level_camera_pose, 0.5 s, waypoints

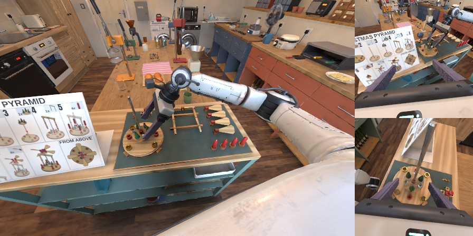R -138 393 324, -59 80 -14, -24 -1 97, 103. L -406 236 19, 25 56 79, 97 -12 -22, 128. Base. Head -21 47. Camera 497, 0 73 69, 100 0 0
R466598331441580486476499597103 L399559255525556579597488478128 B500500500 E500500

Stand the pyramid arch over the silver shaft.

R481595340458588478433486573027
